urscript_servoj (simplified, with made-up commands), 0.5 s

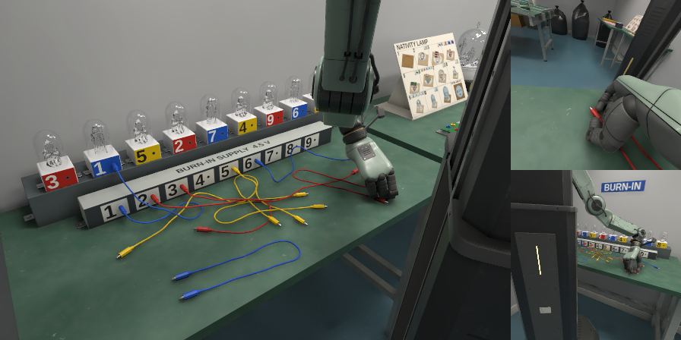R joints 81 26 44 -31 -98 166, 6 -466 -3, -30 -20 -93, -55 83 0, 6, tips 23 38 128, 24 74 130, 8 52 89, -13 48 80. Torso joints 792. Base. Camera 9 427 554, 34 -79 -51, -92 -39 0
servoj([1.4219, 0.4525, 0.7653, -0.5435, -1.7094, 2.8935])
rq_move(242)
set_thumb([0.023, 0.038, 0.128])
set_index([0.024, 0.074, 0.130])
set_middle([0.008, 0.052, 0.089])
set_ring([-0.013, 0.048, 0.080])
set_torso([0.792])
set_base([0.000, 0.000, 0.0000])

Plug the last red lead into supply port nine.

servoj([1.4213, 0.4519, 0.7633, -0.5442, -1.7073, 2.8942])
rq_move(255)
set_thumb([0.025, 0.058, 0.118])
set_index([0.028, 0.053, 0.120])
set_middle([0.008, 0.052, 0.082])
set_ring([-0.013, 0.048, 0.074])
set_base([0.000, 0.000, 0.0005])
